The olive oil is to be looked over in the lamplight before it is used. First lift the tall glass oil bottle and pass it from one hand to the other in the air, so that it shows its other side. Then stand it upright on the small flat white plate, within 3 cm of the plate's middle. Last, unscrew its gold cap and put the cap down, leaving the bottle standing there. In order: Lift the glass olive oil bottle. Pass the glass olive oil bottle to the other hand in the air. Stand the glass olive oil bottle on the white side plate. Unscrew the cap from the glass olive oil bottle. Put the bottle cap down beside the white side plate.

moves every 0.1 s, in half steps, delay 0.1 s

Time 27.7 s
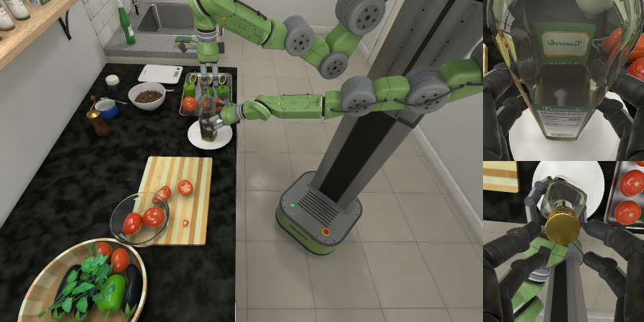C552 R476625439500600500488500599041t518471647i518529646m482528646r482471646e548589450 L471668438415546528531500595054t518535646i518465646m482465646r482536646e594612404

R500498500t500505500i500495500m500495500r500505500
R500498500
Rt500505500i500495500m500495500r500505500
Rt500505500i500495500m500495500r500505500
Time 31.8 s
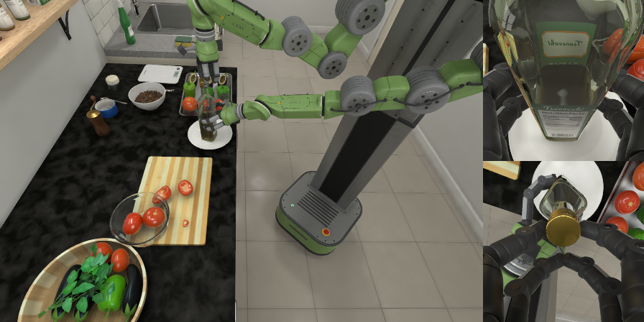C552 R475625440500600500459501591025t519480646i518521646m482505645r482495645e547589450 L470668438415545527530500595054t519535646i518465646m482465646r482536646e594612404

R500496504501462502500 L507502500
R499496506501448502500
R497496507500434500500
R494496509500414500500
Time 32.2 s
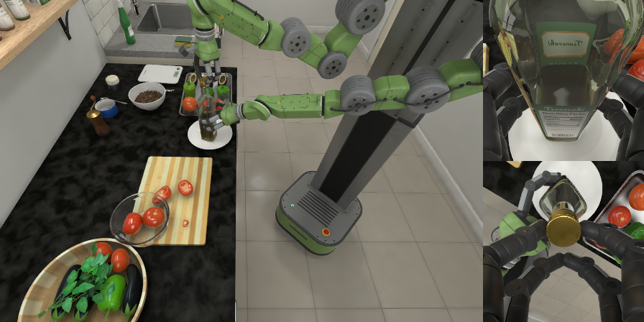C552 R474625441500600500438500579025t520480646i518521646m482505645r482495645e546590451 L470668438415545527530500595054t519535646i518465646m482465646r482536646e594611404

R489496509498398501500i501463481
R487496506498390501500t499523490i501466484m500469480r500531480
R488496503500388500500t500525488i501465482m500468478r500532478
R487496498500388500500t500526488i501463481m500467477r500534477
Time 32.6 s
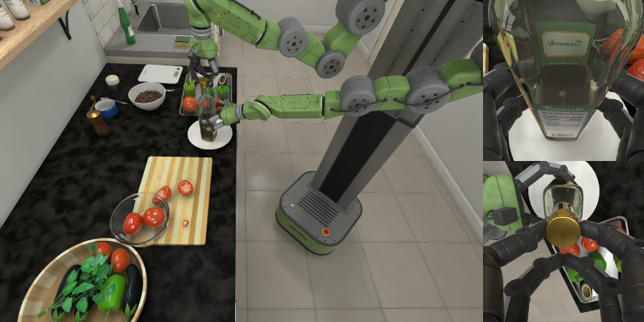C552 R472625443500600500403500522025t518480646i518521646m482505645r482495645e544590451 L470668438415545527531500595054t519535646i518465646m482465646r482536646e594612404

R488496496500388500500
R489496493498390501500
R489496490498390501500
R492496486500390500500
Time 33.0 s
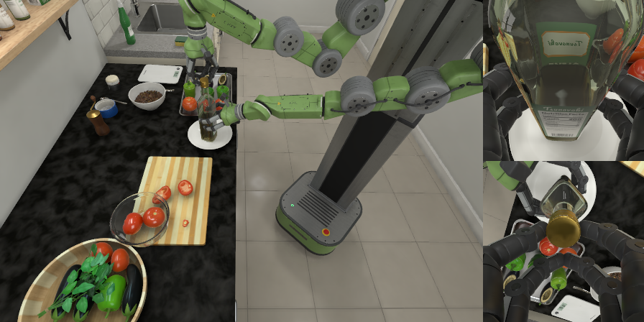C552 R468625442500600500416500446025t518480646i518521646m482505645r482495645e540590451 L470668438415545527531500595054t519535646i518465646m482465646r482536646e594612404

R495496484501388502500
R500496484498388501500
R501496483500390500500
R504496483500390500500
